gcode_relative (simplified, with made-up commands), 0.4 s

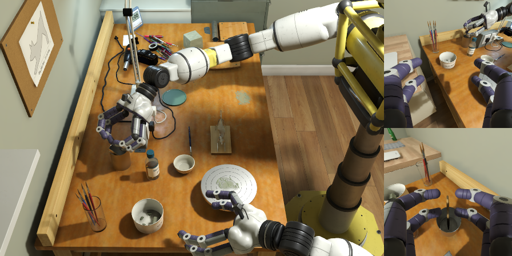R 1096 -66 151, 64 61 -47, 69 -72 0, 36, tips 29 -31 211, 29 31 211, -29 30 210, -29 -31 210. L 807 365 193, 70 -59 -41, -64 -77 0, 151, tips 29 88 234, 29 -89 234, -29 -88 234, -29 89 234. Camera 944 1108 1387, -11 -70 -71, -99 16 -1

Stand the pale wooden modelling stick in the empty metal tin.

T1 G91 G1 X-43.1 Y-42.1 Z52.5
T2 G91 G1 X0.0 Y0.1 Z0.0 A0.0 B0.0 C0.0 S151.2
